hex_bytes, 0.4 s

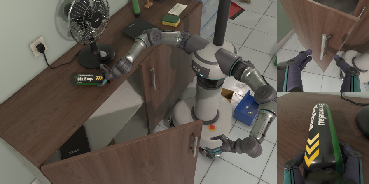R -288 928 897, -80 60 6, 7 0 100, 44, tips 0 -28 95, 8 31 97, -8 23 97. L 207 997 550, -74 53 42, 49 0 87, 42, tips 0 27 97, 8 -26 97, -8 -26 97. Camera 1728, -7 75 65, 100 10 0

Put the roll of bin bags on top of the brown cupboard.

8D68007148008008000C28007458088008A38018008DF7EE79780CB057888478367DE800800800800800800800800800
